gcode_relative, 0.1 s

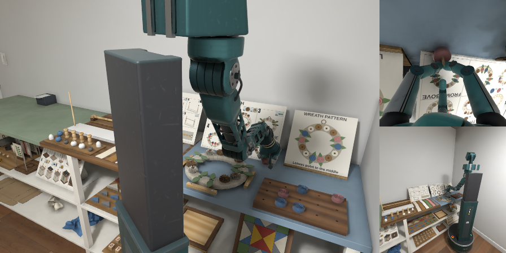R 625 262 909, 46 52 -72, -41 84 35, 24, tips 0 -9 152, 7 4 152, -39 22 152. Base. Camera -314 -512 1535, 49 79 -38, 85 -53 0

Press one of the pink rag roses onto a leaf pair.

G91 G1 X0.0 Y0.0 Z0.0 A0.0 B0.0 C0.0 S23.3
